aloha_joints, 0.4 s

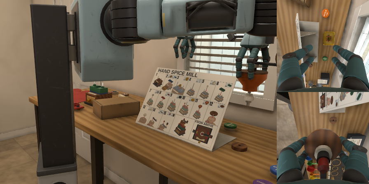R joints 92 40 -80 96 -87 102 -146, 490 -156 302, 0 0 -100, 92 39 0, 76, tips 19 -45 131, 19 47 131, -19 47 131, -19 -45 131. L joints 121 53 -116 86 -72 93 56, 514 319 327, -2 1 -100, 89 46 -2, 50, tips 18 33 130, 19 -33 131, -19 -33 131, -19 33 131. Torso joints 819. Base. Camera -95 -771 406, 31 93 -21, 95 -32 1
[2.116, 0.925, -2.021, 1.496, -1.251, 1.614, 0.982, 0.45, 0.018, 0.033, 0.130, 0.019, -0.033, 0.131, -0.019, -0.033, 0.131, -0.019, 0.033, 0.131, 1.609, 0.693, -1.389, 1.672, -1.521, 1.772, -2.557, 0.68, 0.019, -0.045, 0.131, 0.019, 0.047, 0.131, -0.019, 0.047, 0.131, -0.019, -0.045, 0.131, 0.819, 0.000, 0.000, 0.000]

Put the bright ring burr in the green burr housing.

[2.116, 0.925, -2.021, 1.496, -1.251, 1.614, 0.982, 0.45, 0.018, 0.032, 0.131, 0.019, -0.033, 0.131, -0.019, -0.033, 0.131, -0.019, 0.033, 0.131, 1.610, 0.693, -1.387, 1.672, -1.520, 1.774, -2.556, 0.55, 0.018, -0.017, 0.128, 0.024, 0.004, 0.122, -0.014, 0.005, 0.122, -0.014, -0.005, 0.122, 0.819, -0.016, 0.001, 0.000]
